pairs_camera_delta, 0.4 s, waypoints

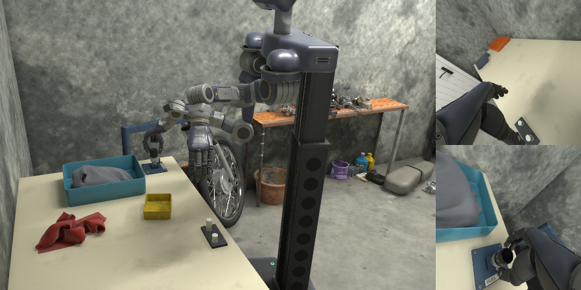R -293 24 1770, -3 92 39, -92 -17 34, 44, tips 15 17 124, 24 75 125, 6 77 126, -10 40 66, -21 39 60. L -77 74 1222, -8 91 41, -9 -41 91, 96, tips 15 12 123, 21 -106 124, 4 -106 125, -13 -107 122, -28 -104 102. Base. Camera 1602, 3 -92 -39

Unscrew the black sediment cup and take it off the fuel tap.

R: position x=-1 y=+1 z=+0 rotation rx=-1.2 ry=+44.3 rz=+18.3 grip=-1 thumb thumb_x=+0 thumb_y=-1 thumb_z=+0 index index_x=+0 index_y=+0 index_z=+0 middle middle_x=+0 middle_y=+0 middle_z=+0 little little_x=+0 little_y=+0 little_z=+0 | L: position x=+0 y=+0 z=+0 rotation rx=+0.0 ry=+0.0 rz=+0.1 | base forward=+0 left=+0 turn_left=+0.0
